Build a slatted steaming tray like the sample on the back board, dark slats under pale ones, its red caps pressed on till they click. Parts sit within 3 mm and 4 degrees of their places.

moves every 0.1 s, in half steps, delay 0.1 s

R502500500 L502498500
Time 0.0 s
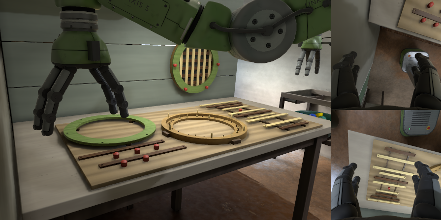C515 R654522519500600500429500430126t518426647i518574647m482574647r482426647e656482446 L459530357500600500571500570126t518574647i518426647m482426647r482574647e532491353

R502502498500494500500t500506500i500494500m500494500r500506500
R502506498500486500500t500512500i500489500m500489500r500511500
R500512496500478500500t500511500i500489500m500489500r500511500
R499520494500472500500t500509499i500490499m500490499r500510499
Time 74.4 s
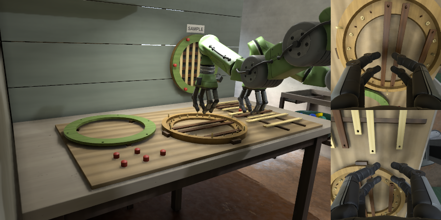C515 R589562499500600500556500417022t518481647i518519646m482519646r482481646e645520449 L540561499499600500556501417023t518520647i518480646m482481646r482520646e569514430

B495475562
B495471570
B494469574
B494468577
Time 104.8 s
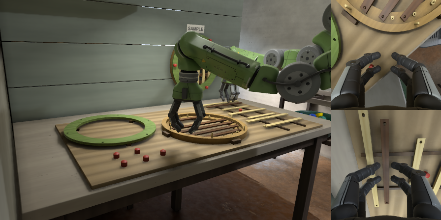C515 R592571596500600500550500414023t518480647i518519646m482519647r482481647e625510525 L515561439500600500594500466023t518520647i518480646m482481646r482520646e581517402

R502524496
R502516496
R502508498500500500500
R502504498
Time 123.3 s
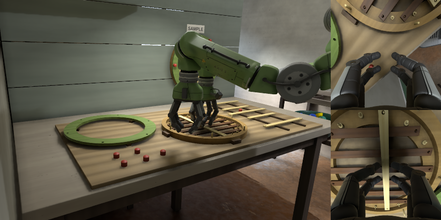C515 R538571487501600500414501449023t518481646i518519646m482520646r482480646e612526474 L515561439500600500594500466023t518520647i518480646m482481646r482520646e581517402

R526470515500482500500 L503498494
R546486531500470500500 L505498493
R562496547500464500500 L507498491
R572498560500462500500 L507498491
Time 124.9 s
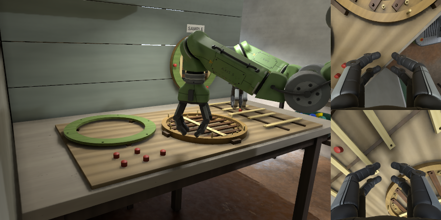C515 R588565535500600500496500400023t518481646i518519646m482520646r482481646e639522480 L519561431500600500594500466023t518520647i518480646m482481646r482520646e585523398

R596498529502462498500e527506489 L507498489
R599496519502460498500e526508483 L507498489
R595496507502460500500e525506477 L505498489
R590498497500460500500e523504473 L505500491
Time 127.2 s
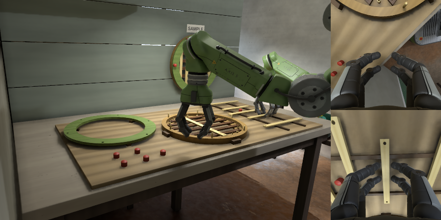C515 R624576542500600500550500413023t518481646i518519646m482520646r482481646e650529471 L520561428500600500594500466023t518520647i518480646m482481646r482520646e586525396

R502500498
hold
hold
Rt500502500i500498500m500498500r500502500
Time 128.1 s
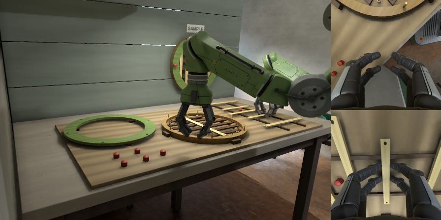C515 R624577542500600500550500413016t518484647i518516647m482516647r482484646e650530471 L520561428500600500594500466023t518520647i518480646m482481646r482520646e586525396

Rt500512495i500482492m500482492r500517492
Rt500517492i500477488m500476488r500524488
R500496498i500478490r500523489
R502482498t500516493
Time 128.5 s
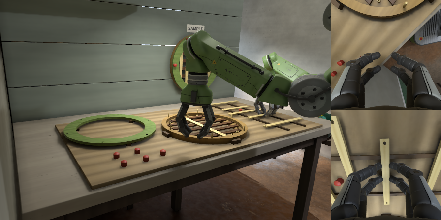C515 R624577542500600500550500413013t518485646i518514646m482514646r482486646e650530471 L520561428500600500594500466023t518520647i518480646m482481646r482520646e586525396

R500466498m500478490
R492448499502506500500
R480442498500514500500
R452454500500524500500
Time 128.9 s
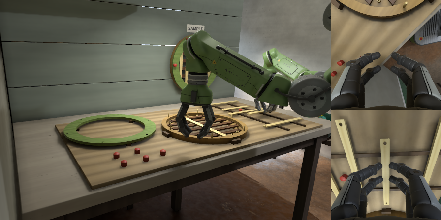C515 R623570542500600500549500413012t518486646i518514646m482514646r482486645e649527472 L520561428500600500594500466023t518520647i518480646m482481646r482520646e586525396

R423472499500532500500
R403486493500534500500
R396494486500534502500
R394498476500536502500e465500524 Le500502500
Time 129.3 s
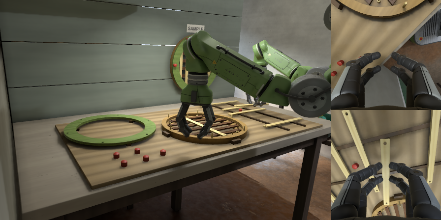C515 R608564542501600501529500404012t518486646i518514646m482514646r482486645e645525478 L520561428500600500594500466023t518520647i518480646m482481646r482520646e586525396

R398498468500536502500e464492516
R402496457500534502500e463492510
R406498451500534502500e462494506
R409498446500536502500e462494502
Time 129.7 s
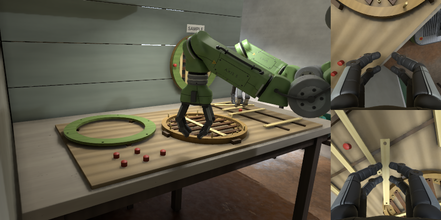C515 R586564535501600501504501400012t518486646i518514646m482514646r482486645e637524482 L520561428500600500594500466023t518520647i518480646m482481646r482520646e586525396

R410498440500536502500e460500501
R414498434500534502500e458502499
R417498429498534502500e457498495
R421498427498536502500e457498493
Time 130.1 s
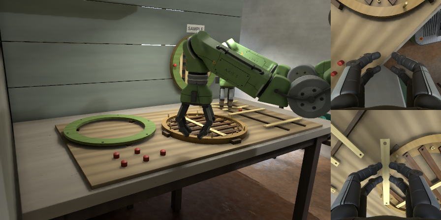C515 R567564523501600501478501402012t518486646i518514646m482514646r482486645e628523482 L520561428500600500594500466023t518520647i518480646m482481646r482520646e586525396

R423498425500536502500
R424498422500534502500
R426498420500534502500
R426498420500536502500
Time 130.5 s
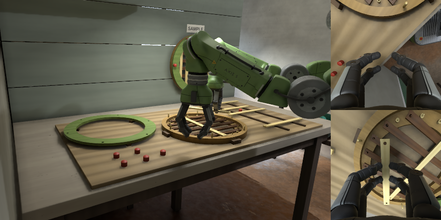C515 R550564507501600501454501411012t518486646i518514646m482514646r482486645e618523480 L520561428500600500594500466023t518520647i518480646m482481646r482520646e586525396

R428498422500536502500
R426498422498536504500
R426498422498534504500
R429496428500534502500
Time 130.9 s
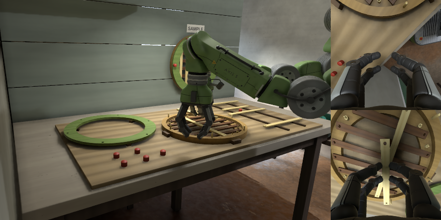C515 R534564490501600501432501427012t518486646i518514646m482514646r482486645e606523475 L520561428500600500594500466023t518520647i518480646m482481646r482520646e586525396

R436498437500534502500
R454508455498528502500
R475518475498520502500
R491522491
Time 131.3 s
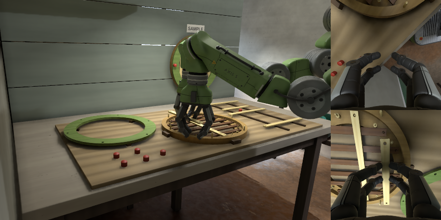C515 R520564477501600501417501445012t518486646i518514646m482514646r482486645e594521471 L520561428500600500594500466023t518520647i518480646m482481646r482520646e586525396

R500520498500504502500
R504512500
R502504500
hold
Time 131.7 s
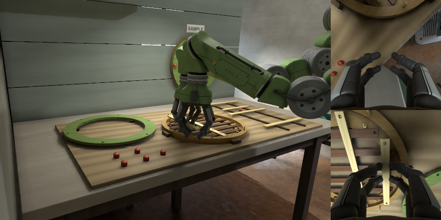C515 R519569475501600500414501449012t518486646i518514646m482514646r482486645e594524470 L520561428500600500594500466023t518520647i518480646m482481646r482520646e586525396

R502498500
hold
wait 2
R504496502
hold
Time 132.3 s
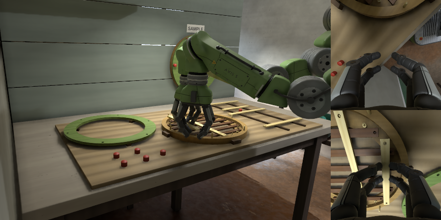C515 R519569476501600500414501449012t518486646i518514646m482514646r482486645e594524470 L520561428500600500594500466023t518520647i518480646m482481646r482520646e586525396

hold
hold
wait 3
R502510498
R502520496498498500500
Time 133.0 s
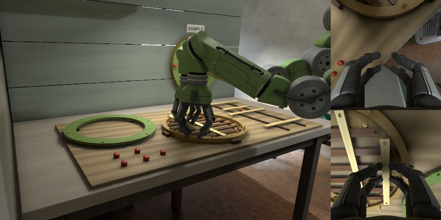C515 R519570476501600500414501449012t518486646i518514646m482514646r482486645e594524471 L520561428500600500594500466023t518520647i518480646m482481646r482520646e586525396

R502518496
R502510500
R500506500
R502506498
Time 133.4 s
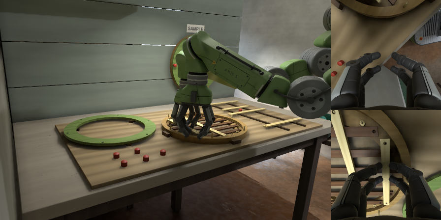C515 R519573476501600500414500448012t518486646i518514646m482514646r482486645e594525471 L520561428500600500594500466023t518520647i518480646m482481646r482520646e586525396

R502508498
R502508500
hold
hold
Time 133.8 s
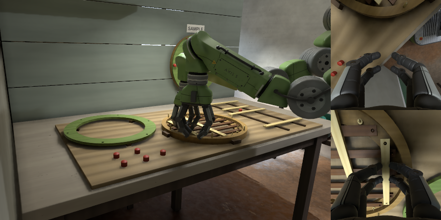C515 R519575476501600500414500448012t518486646i518514646m482514646r482486645e594526471 L520561428500600500594500466023t518520647i518480646m482481646r482520646e586525396

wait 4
Rt500508497i500488496m500489496r500512496
Rt500499500i500499500m500499500r500501500
Ri500501500m500501500r500499500
Rt500499500i500501500m500501500r500499500
Rt500499499i500501499m500501499r500499499
hold
hold
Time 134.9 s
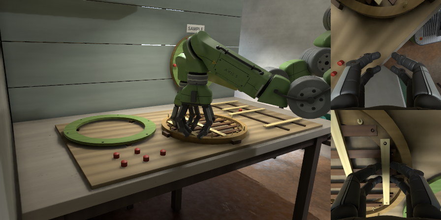C515 R519575476501600499414500448017t518483646i518516646m482516646r482483646e594526471 L520561428500600500594500466023t518520647i518480646m482481646r482520646e586525396

hold
R504490498
R504474498
R506462503500496500500
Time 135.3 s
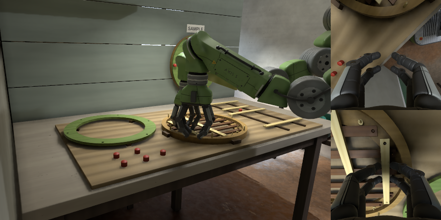C515 R519573475500600499414500448018t518483645i518517645m482516645r482483645e594525471 L520561428500600500594500466023t518520647i518480646m482481646r482520646e586525396

R513454509500490500500t500500501i500501501m500501501r500500501
R531464525500480500500t500499501i500502501m500502501r500499501
R556480548502470500500m500502501
R576494564502464500500t500498500r500499500
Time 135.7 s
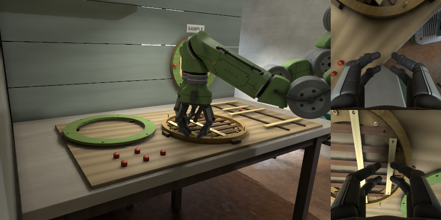C515 R523566479500600500421500439019t518482646i518518646m482518646r482482646e596524472 L520561428500600500594500466023t518520647i518480646m482481646r482520646e586525396

R585498573500462500500i500501500m500501500r500499500e565504523 Le498500500
R590500576500462498500t500499500
R590500576500462498500
R590500576502460498500
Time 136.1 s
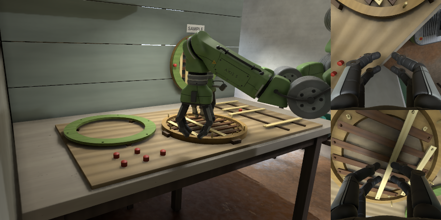C515 R541565495499600500440499420022t518481646i518519646m482519646r482482646e611525476 L520561428500600500594500466023t518520647i518480646m482481646r482520646e586526396

R588500576502460498500
R590500576502462498500
R590500576500462498500
R590500576500462498500
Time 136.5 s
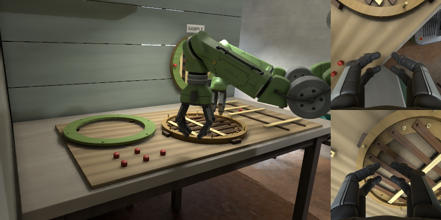C515 R559565512500600500465500406022t518481646i518519646m482519646r482481646e624525479 L520561428500600500594500466023t518520647i518480646m482481646r482520646e586526396

R590500576502462500500
R590500576502460500500
R590500576502460498500
R587500574502462498500
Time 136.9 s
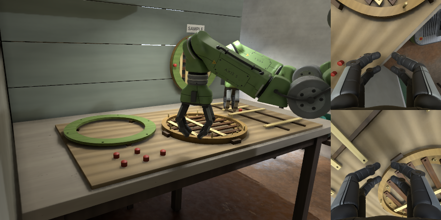C515 R577565528499600499493499400022t518481646i518519646m482519646r482481646e634524480 L520561428500600500594500466023t518520647i518480646m482481646r482520646e586526396

R590500576502462498500
R590498576502462500500
R590498576502462500500e513494523
R587500574502462500500e509500529
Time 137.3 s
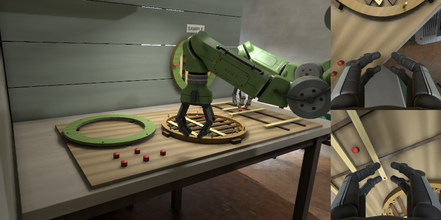C515 R595565545499600499521500402022t518481646i518519646m482519646r482481646e639521483 L520561428500600500594500466023t518520647i518480646m482481646r482520646e586526396

R583500571502462498500e508500533
R569504556502466498500
R547512539502472500500
R524520517502480500500
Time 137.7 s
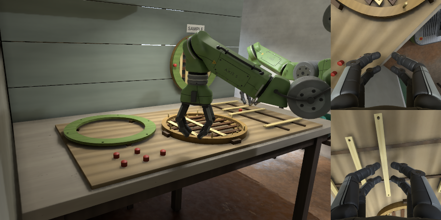C515 R611566559500600499545500411022t518481646i518519646m482519646r482481646e641520489 L520561428500600500594500466023t518520647i518480646m482481646r482520646e586526396

R509524505
R502518500
R502508498
R502500498
